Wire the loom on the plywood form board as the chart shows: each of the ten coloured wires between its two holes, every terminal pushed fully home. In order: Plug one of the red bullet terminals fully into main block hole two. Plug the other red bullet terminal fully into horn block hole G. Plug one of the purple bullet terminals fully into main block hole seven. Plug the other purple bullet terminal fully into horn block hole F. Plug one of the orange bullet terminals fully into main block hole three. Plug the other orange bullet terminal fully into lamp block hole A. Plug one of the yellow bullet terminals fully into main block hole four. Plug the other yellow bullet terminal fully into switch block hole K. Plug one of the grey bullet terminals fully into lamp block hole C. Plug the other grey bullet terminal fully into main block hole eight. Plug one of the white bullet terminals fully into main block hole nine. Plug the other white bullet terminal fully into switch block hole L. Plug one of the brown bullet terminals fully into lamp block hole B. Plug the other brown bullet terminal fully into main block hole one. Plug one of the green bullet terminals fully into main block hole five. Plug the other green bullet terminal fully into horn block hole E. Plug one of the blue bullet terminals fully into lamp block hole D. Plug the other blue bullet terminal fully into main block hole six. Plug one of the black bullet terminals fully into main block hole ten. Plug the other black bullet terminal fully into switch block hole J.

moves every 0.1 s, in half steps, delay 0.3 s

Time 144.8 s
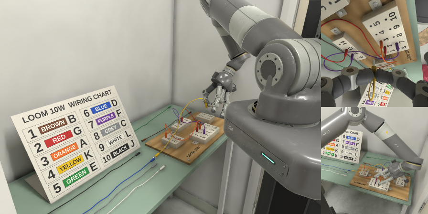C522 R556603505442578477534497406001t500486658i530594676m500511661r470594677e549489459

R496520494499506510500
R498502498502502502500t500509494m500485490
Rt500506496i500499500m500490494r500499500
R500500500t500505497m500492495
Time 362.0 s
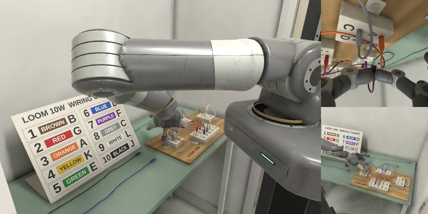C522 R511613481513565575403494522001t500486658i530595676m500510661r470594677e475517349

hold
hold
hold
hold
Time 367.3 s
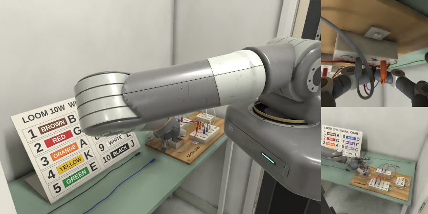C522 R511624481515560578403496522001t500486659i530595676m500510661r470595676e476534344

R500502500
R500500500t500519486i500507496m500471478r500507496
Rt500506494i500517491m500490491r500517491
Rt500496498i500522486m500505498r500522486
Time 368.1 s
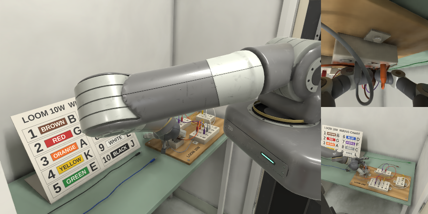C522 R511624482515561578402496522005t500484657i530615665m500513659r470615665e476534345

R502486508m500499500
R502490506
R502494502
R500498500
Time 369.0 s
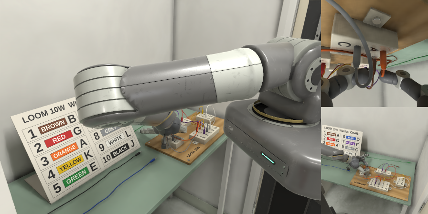C522 R511620484515561578403496522013t500481658i530625657m500517660r470625657e475531346

Rt500504500m500495500
Rt500504500m500495500
Rt500498500m500495500
Rt500503498i500499501m500494497r500499501
Rt500511493i500494505m500483489r500495504
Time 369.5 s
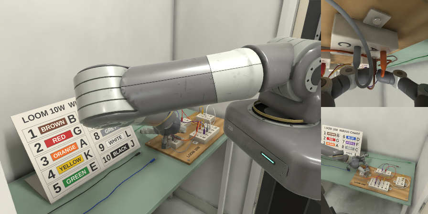C522 R511620484515561578403496522003t500485658i530625657m500512660r470625657e475531346

Rt500518489i500493506m500475481r500493506
Rt500519488i500492506m500473479r500493506
Ri500492506m500473480r500492506
R500504500i500492506r500492506
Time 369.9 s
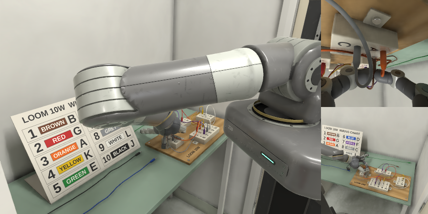C522 R511620484515561578403496522000t500486657i530622659m500509659r470622659e475531346

R500508500t500518488i500492505r500492506
R500512500i500492505r500492505
R498516500i500492505m500472480r500492505
R498520500i500492505r500494504
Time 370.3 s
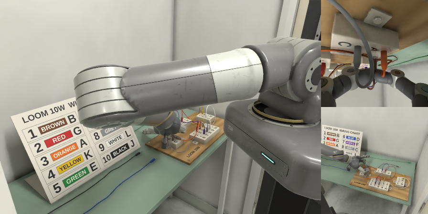C522 R512620484515560578403496522000t500487657i530612667m500509659r470613666e475531347

R498522500i500492505r500493504
R498524500i500492504r500495503
R498522502r500498501
Rr500498501
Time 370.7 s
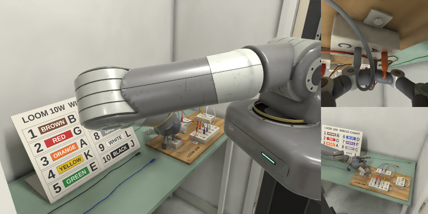C522 R512621484515560578403496522000t500488657i530603672m500509659r470605672e475532347

Ri500497501
hold
hold
hold
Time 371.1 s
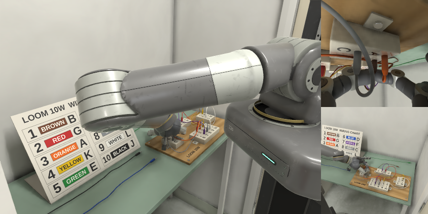C522 R512622484515560578403496522000t500488656i530596676m500509658r470601674e475533347

Re498500508
Re495490516
Re495490514
Re497498512
Re497498512
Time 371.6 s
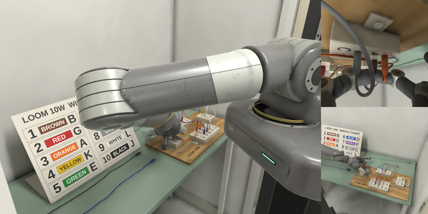C522 R512622484515560578403496522000t500488656i530594676m500509658r470600675e475530349

Re497496514
Re497496514
R498516500t500516491i500502499m500474483r500501499
R500506500t500508496i500513493m500486492r500510494
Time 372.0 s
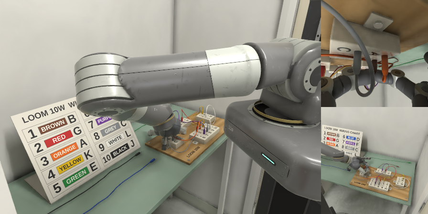C522 R512622484515561578403496522000t500488656i530594676m500509658r470600675e474525353

R500502500t500497500i500525485m500501499r500516490
Rt500493501m500508501r500516489e498500504
R500494502t500493501i500515489m500508501r500514489
R500476502t500493502i500510492m500508502r500512490
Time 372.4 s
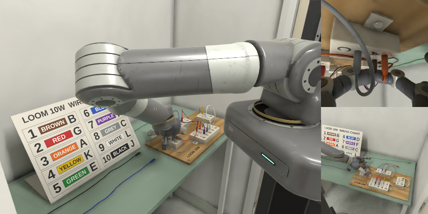C522 R512621484515561578403496522000t500488657i530601673m500510659r470605672e473523354

R502460502498496500500t500497501m500503501
R502456500492484502500t500499500
R502456502486476503500t500501500m500499500
R502456504484472503500
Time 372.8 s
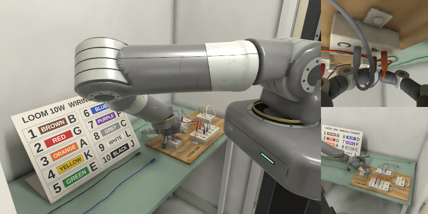C522 R512618484515561578402496521014t500480658i530622659m500518660r470622659e473517355

R502456504484470503500
R504456506482470503500e520416569
R504458506482470503500e528416574
R504458508482468501500e534416572
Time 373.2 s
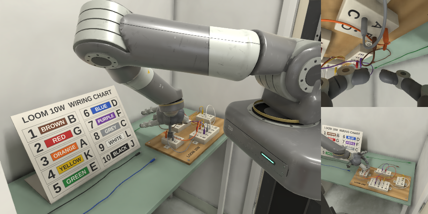C522 R511608485500569573400496503014t500481658i530625657m500518660r470625657e475499366

R504456508482468499500
R506456508482470499500
R505458512482470499500
R505458514482468497500
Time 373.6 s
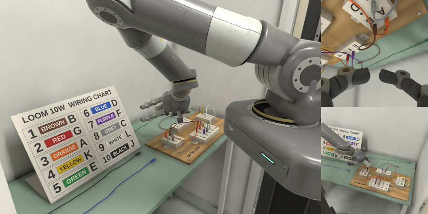C522 R512599485483578561402494480013t500481658i530625657m500517660r470625657e482481381

R507458516482468495500
R507458516482470493500
R507460518484470493500e530476536
R509462523484470493500e524486537
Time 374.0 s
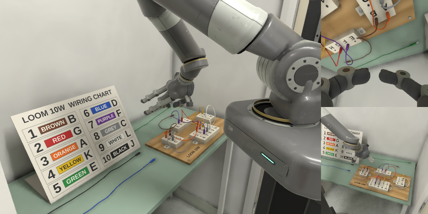C522 R512590487472585545409493458013t500481658i530625657m500517660r470625657e492468392

R509464525484470491500
R510466527484468491500
R510468529485468489500
R512472533487470489500
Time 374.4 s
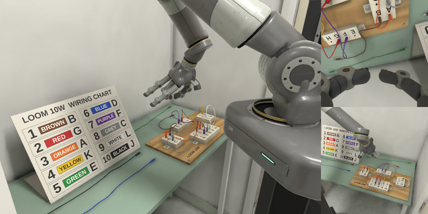C522 R514582491469591528421491440013t500481658i530625657m500517660r470625657e498464400

R510478535487470489500
R512484537487468487500
R512490541489468487500
R510496543491470487500
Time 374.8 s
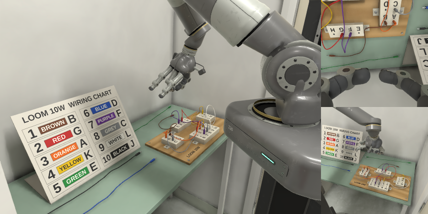C522 R517575497472596510437490423013t500481658i530625657m500517660r470625657e502465410

R510502543491470485500
R510508541491468485500
R510512541493468486500
R508516539495470486500
